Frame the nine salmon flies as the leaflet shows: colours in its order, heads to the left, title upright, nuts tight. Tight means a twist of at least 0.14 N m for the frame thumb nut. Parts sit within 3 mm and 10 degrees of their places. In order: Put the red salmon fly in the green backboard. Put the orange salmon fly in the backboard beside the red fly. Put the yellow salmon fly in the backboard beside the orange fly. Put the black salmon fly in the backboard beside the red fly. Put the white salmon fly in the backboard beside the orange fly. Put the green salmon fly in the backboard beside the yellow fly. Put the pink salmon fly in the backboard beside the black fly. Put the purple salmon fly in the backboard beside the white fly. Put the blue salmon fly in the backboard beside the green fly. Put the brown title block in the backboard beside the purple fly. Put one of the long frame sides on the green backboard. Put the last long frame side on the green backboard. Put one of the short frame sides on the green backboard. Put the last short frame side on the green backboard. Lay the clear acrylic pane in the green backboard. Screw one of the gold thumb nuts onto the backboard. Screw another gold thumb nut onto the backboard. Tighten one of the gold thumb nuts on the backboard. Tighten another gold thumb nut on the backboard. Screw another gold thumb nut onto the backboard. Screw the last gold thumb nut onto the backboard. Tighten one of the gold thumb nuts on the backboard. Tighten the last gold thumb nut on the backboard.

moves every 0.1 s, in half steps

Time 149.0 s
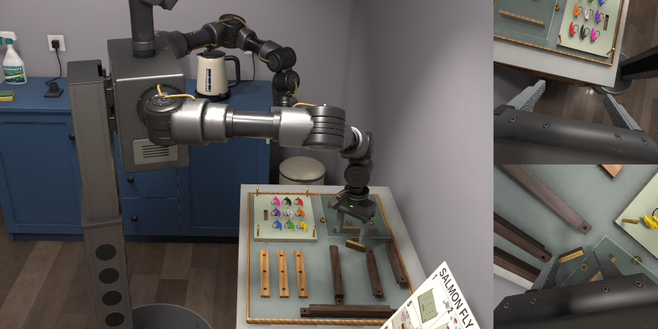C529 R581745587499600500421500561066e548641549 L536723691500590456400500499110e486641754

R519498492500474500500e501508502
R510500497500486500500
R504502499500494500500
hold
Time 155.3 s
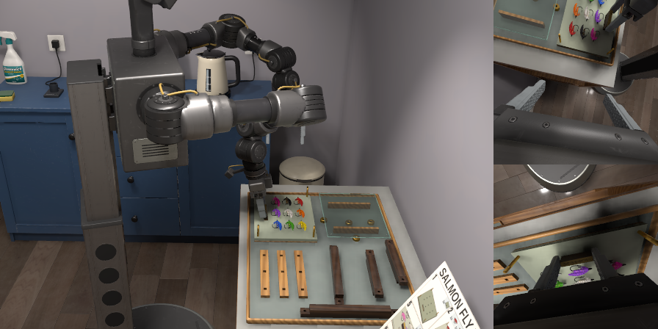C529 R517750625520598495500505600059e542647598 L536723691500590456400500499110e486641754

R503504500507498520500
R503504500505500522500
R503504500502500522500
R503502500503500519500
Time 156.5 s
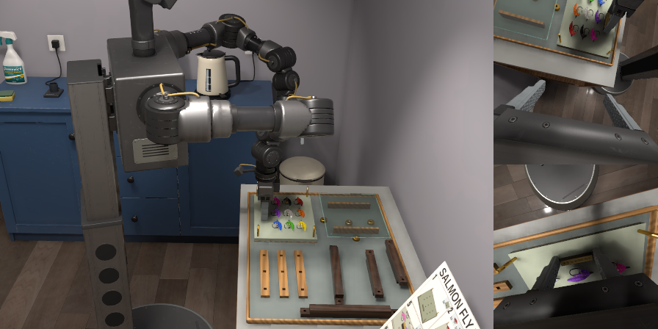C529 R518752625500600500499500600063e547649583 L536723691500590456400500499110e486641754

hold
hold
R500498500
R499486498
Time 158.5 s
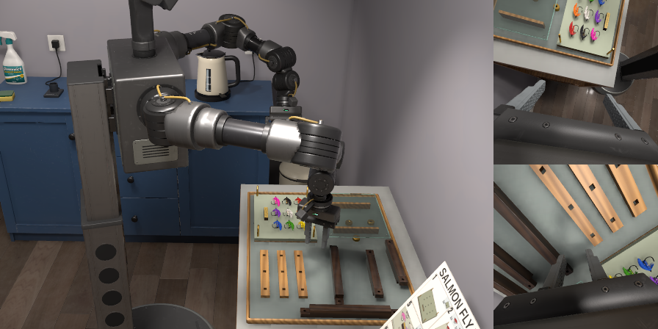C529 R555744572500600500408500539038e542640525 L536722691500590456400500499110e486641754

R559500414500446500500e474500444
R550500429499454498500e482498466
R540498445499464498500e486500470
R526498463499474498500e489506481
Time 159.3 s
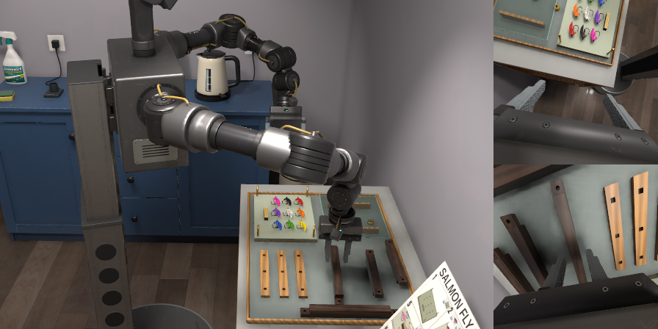C529 R566744557500600500400500506038e536642514 L536723691500590456400500499110e486641754

hold
hold
R500500500
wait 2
R503514500
R503528500499498498500
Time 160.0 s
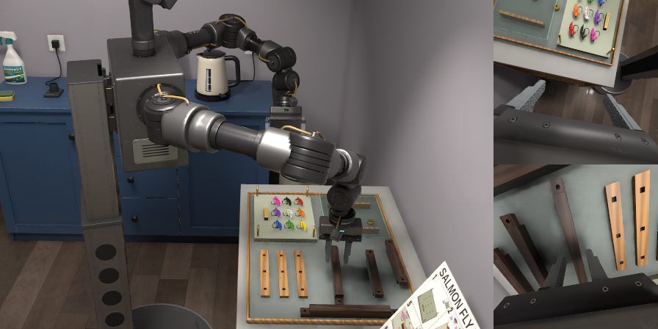C529 R566745557500600500400500506038e536642515 L536723691500590456400500499110e486641754

R504536499
R503532500
R502526499
R500522500
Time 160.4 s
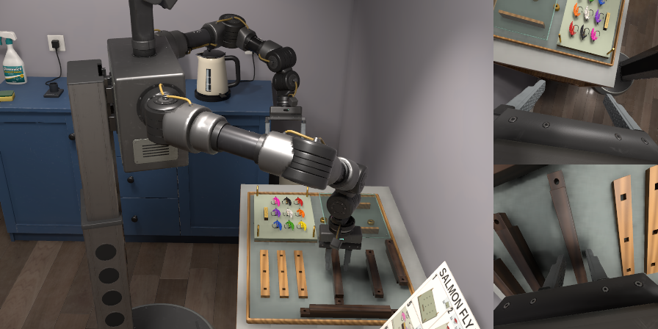C529 R567751557500600499400500505038e537646516 L536723691500590456400500499110e486641754

R500514500
hold
hold
R500498500500500500462
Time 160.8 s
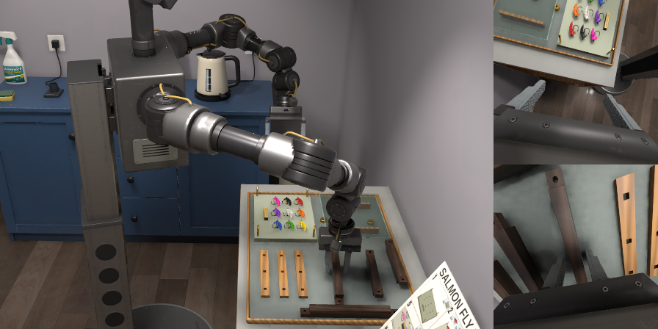C529 R567753557501600499400501505038e537647517 L536723691500590456400500499110e486641754

hold
hold
hold
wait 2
R500498500
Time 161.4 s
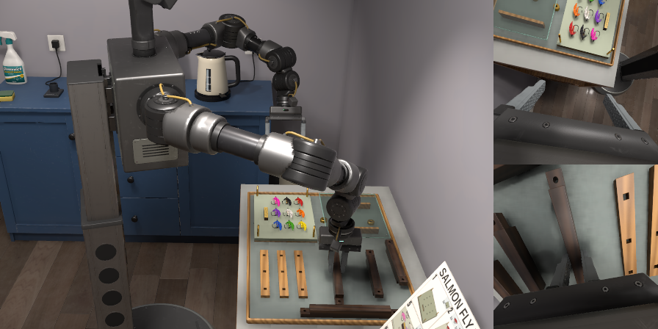C529 R567752557500600499400501505021e537647517 L536723691500590456400500499110e486641754

R500488503
R500474506
R496450517
R492430528500498500500
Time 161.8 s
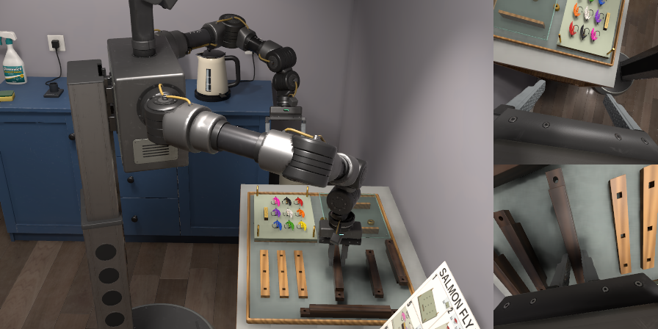C529 R567746559501600500400501505021e537645516 L536723691500590456400500499110e486641754

R487426547
R484440565
R481464584500498503500e526476556
R479484596
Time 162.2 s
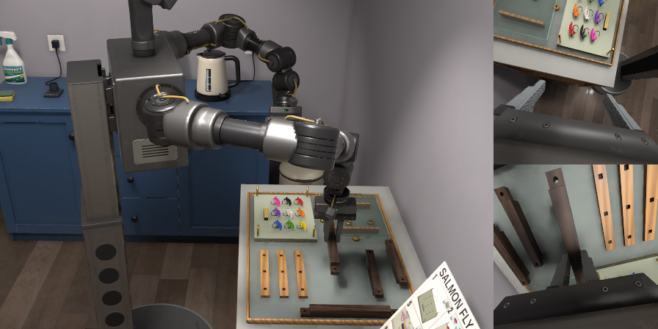C529 R563736572500600500400500504021e540638522 L536723691500590456400500499110e486641754

R477494606500496500500
R473500611
R473500614502496499500
R473500614
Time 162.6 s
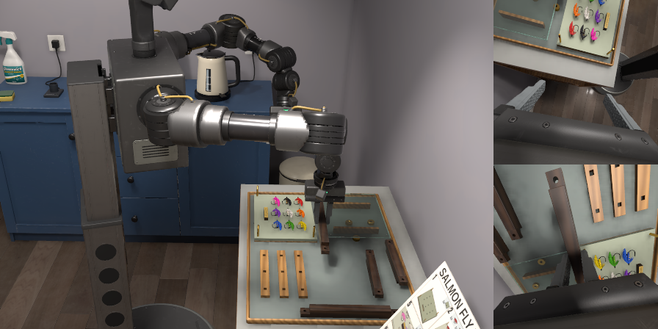C529 R558736594501600500400501502021e546639539 L536723691500590456400500499110e486641754

R473500614500496500500
R473500611e515502602
R475500604500496500500e508502600
R478500592e504500586
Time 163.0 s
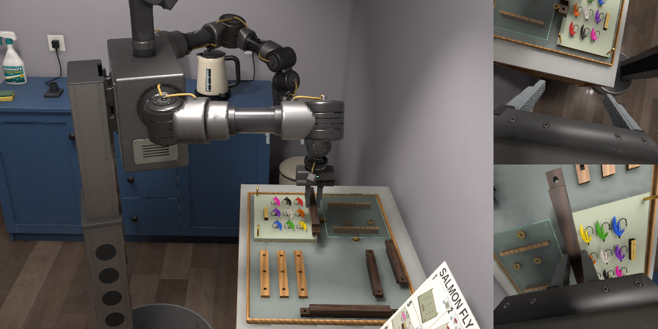C529 R553736615500600499400500500021e549639559 L536723691500590456400500499110e486641754

R481504576
R485508560
R491510539500498500500
R495508525
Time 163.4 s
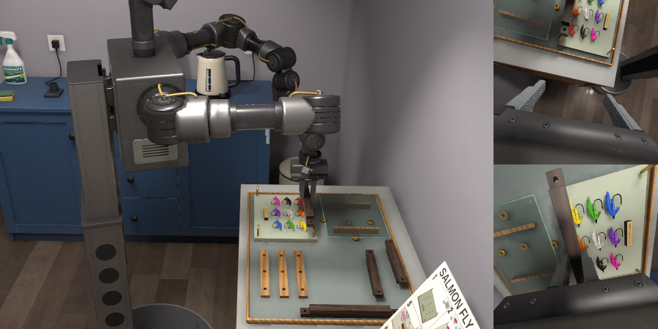C529 R551738625500600499400500499021e549641571 L536723691500590456400500499110e486641754

hold
R498500504
hold
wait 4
R509500498
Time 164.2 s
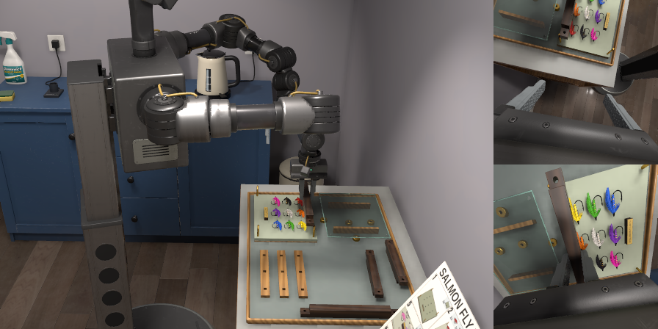C529 R551738626500600499400500499021e549642573 L536723691500590456400500499110e486641754

R516500497
R520500499
R517500499
R512500498
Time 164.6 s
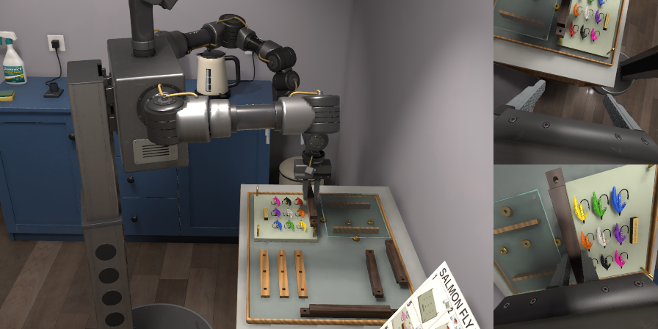C529 R554738626500600499400500499021e549642573 L536723691500590456400500499110e486641754

hold
R502502499
R501504502
R500504503501500502500
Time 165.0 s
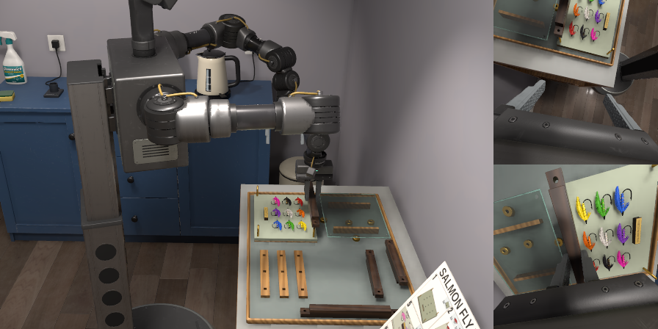C529 R555738626500600499400500499021e549642572 L536723691500590456400500499110e486641754

R497502503
R497502500
R496502498
R499502496
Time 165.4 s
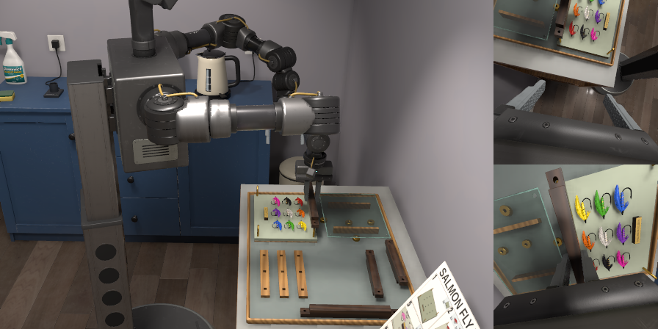C529 R554739626500600500400500499021e549642572 L536723691500590456400500499110e486641754

R500502497
R502504499
R503504500
R501506502
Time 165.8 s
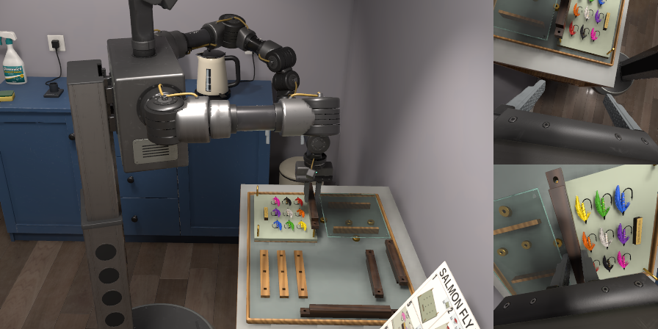C529 R555740626500600500400500499021e549643572 L536723691500590456400500499110e486641754

R500506500
hold
hold
hold
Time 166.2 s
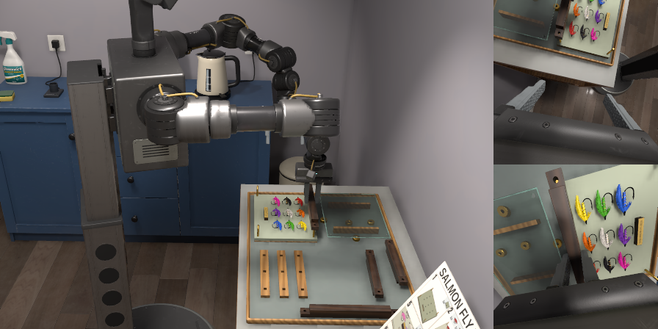C529 R555741626500600500400500499021e549644572 L536723691500590456400500499110e486641754

R498512501
R498524501
R500534500
R502532499
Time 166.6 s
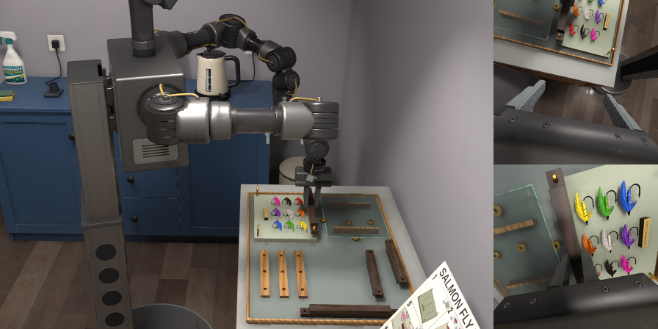C529 R554745626499600500400499499021e548646573 L536723691500590456400500499110e486641754

R500526500
R500516500
R501508502
R503504500500500500510
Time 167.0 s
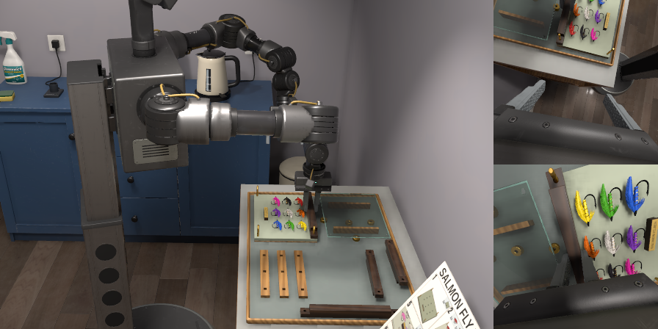C529 R555749626500600500400500499021e548649574 L536723691500590456400500499110e486641754

R503500500500500500506
hold
hold
hold
R500488500
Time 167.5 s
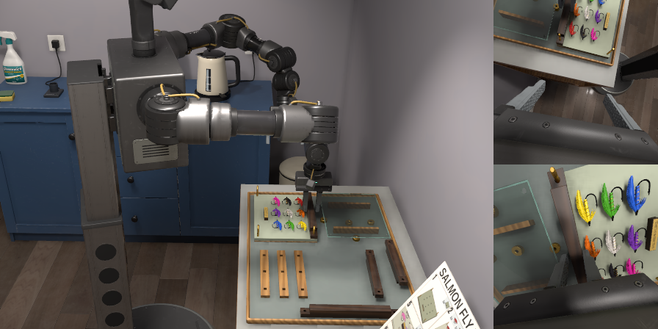C529 R555749626500600500400500499027e548649574 L536723691500590456400500499110e486641754

R499476498
R500462494502502499500
R501456486500506500511
R504464471500512500500
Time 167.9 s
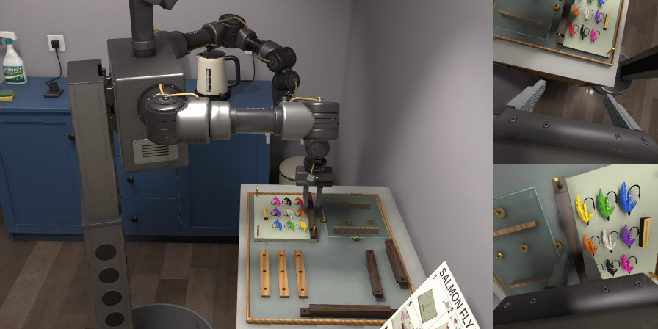C529 R555742625500600500400500501027e549645571 L536723691500590456400500499110e486641754

R505480456500518500500
R511494436500526500500
R514498420500534500500
R513500403500540500500
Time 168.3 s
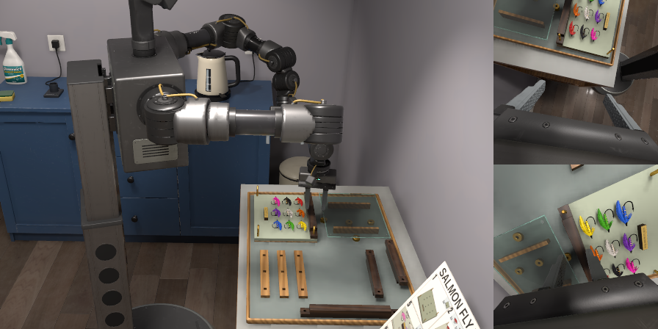C529 R557740614500600500401500517038e549644560 L536723691500590456400500499110e486641754

R513500395500544500500
R515500388500546500500e488494398
R517500386500548500500
R517500386500548500500
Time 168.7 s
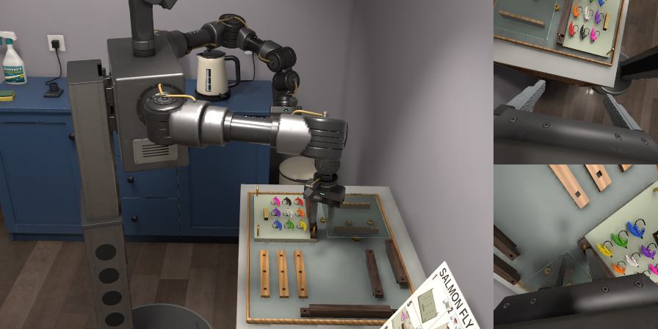C529 R560740593501600500411500546038e546643540 L536723691500590456400500499110e486641754

R514502386498548501500
R517500386498546501500
R517500386500546500500
R517500386500546500500
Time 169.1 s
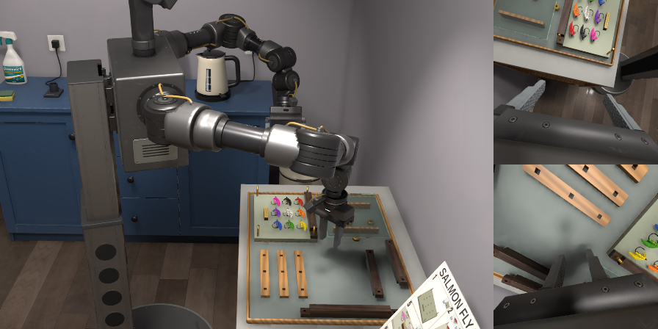C529 R563740570500600500431500572038e540644521 L536723691500590456400500499110e486641754

R515500388500548500500
R515498388500548500500
R517500386500548500500e458496434
R517500386500546500500e458498441
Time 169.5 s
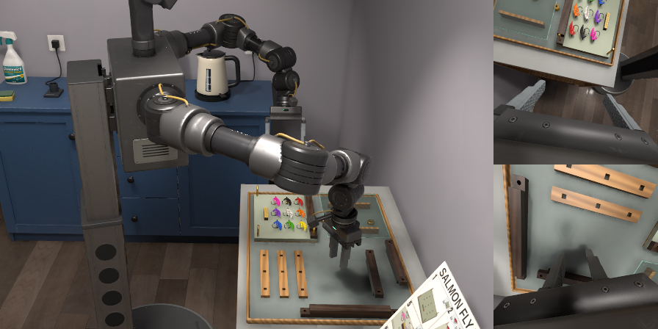C529 R566740548500600500457500590038e531644506 L536723691500590456400500499110e486641754

R517500389500546500500e462498448
R515500396500544500500
R514504408499538498500
R511510426499532498500
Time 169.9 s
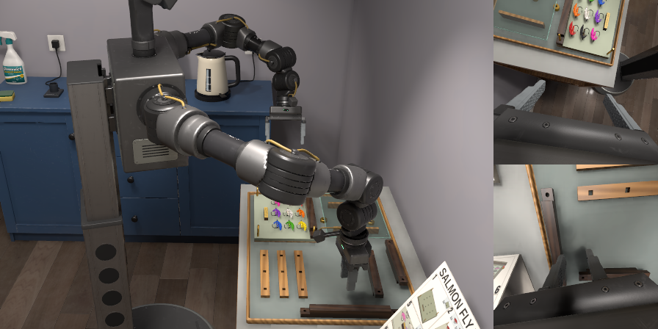C529 R570740528500600501486499599038e524644498 L536723691500590456400500499110e486641754

R508516441500524500500
R505518459498516501500
R505516475497510500500
R502510490499506498500
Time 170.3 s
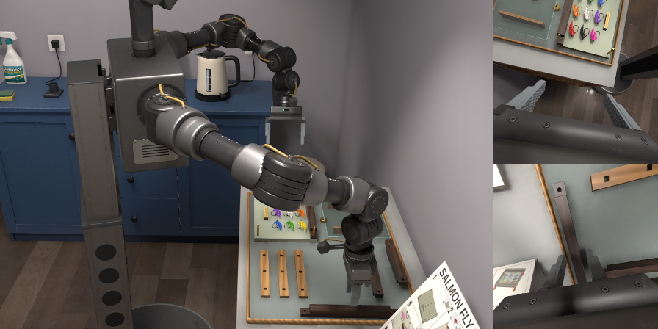C529 R571743519500600500498500600038e522646496 L536723691500590456400500499110e486641754

hold
R500500500500500500500
R500498500
hold
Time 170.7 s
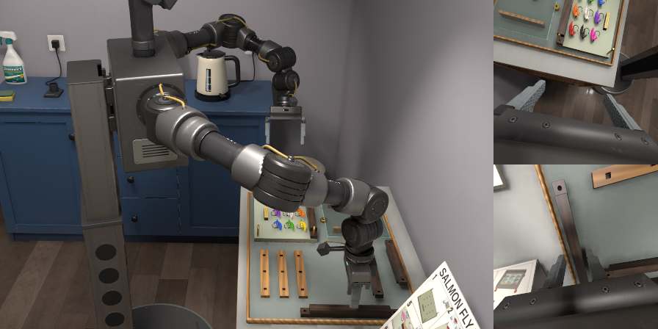C529 R571744518500600500500500600038e522646496 L536723691500590456400500499110e486641754

hold
hold
R500514500
R503528500
